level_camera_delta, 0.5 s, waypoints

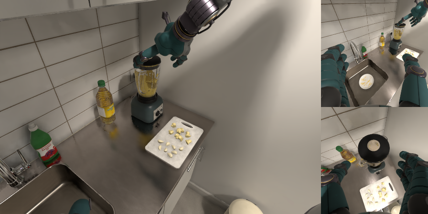R 0 335 773, -37 73 58, 85 2 53, 176, tips 0 -104 232, 37 99 235, 0 100 234, -37 100 235. L -228 300 72, -25 25 94, 97 6 24, 202, tips 0 120 232, 37 -117 234, 0 -117 234, -37 -117 234. Camera 740, 3 63 78, 100 -5 0

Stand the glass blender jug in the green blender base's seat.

R533452445499500499499t500501500i500500500m500500500r500500500 L500500500500500500500
